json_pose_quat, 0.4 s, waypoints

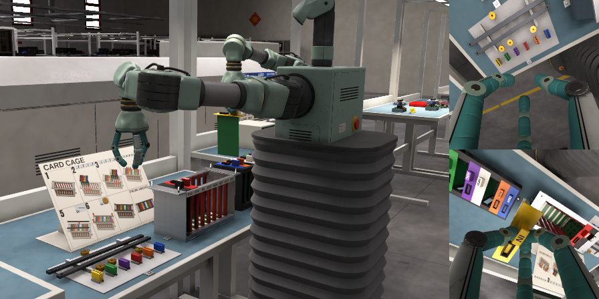R 460 -184 410, 0 0 -100, 0 100 0, 5, tips 0 -18 145, 5 5 144, -4 5 145. L 409 409 315, 0 0 -100, 1 -100 0, 34, tips 0 25 147, 21 -12 147, -22 -12 147. Base. Camera -562 1376 627, 55 -81 -20, -83 -56 2
{"right": {"position": [0.460, -0.184, 0.410], "rotation": [0.001, 0.002, 1.000, -0.001], "gripper": 0.005, "thumb": [0.000, -0.018, 0.145], "index": [0.005, 0.005, 0.144], "middle": [-0.004, 0.005, 0.145]}, "left": {"position": [0.409, 0.409, 0.315], "rotation": [0.000, -1.000, -0.003, 0.001], "gripper": 0.034, "thumb": [0.000, 0.025, 0.147], "index": [0.021, -0.012, 0.147], "middle": [-0.022, -0.012, 0.147]}, "base": [0.000, 0.000, 0.000]}

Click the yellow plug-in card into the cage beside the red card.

{"right": {"position": [0.454, -0.072, 0.410], "rotation": [0.001, 0.002, 1.000, 0.002], "gripper": 0.053, "thumb": [0.000, 0.022, 0.114], "index": [-0.035, -0.020, 0.092], "middle": [0.036, -0.021, 0.090]}, "left": {"position": [0.409, 0.410, 0.315], "rotation": [-0.001, -1.000, -0.002, 0.000]}}
